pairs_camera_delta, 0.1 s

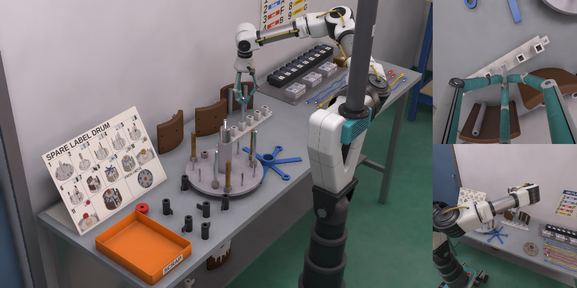R 108 -178 2609, -1 83 56, -98 -11 14, 9, tips 0 -11 200, 9 5 201, -9 5 200. Base. Camera 1463, 1 -83 -56

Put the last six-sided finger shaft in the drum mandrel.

position x=+0 y=+0 z=+0 grip=+4 thumb thumb_x=+0 thumb_y=+20 thumb_z=-9 index index_x=-27 index_y=-15 index_z=-14 middle middle_x=+26 middle_y=-15 middle_z=-14 | base forward=+0 left=+0 turn_left=+0.0
